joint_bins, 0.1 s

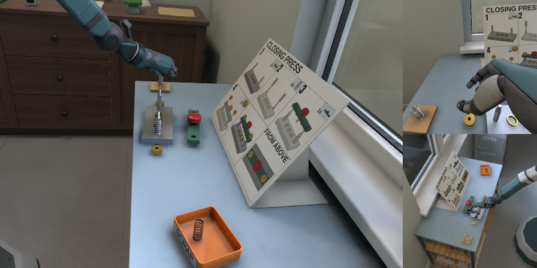R joints -1 36 104 -15 58, 733 52 113, 45 52 -73, 75 -66 0, 20, tips 15 22 124, 15 72 126, 6 43 74. Torso joints 485. Camera 287 -837 502, 49 71 -51, 85 -51 10

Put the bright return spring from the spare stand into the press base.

122 133 120 130 129 53 128 128 128 128 128 128 128 128 128 128
